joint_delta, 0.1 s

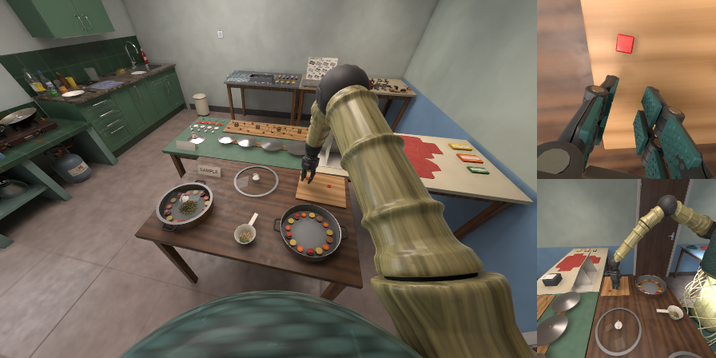R joints 112 -4 -10 74 17 -40 24, 886 -265 79, -2 0 -100, -61 -79 1, 30. Torso joints 750. Camera 132 -4 803, 72 -3 -69, -4 -100 0

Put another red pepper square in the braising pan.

R463519500411478458470500
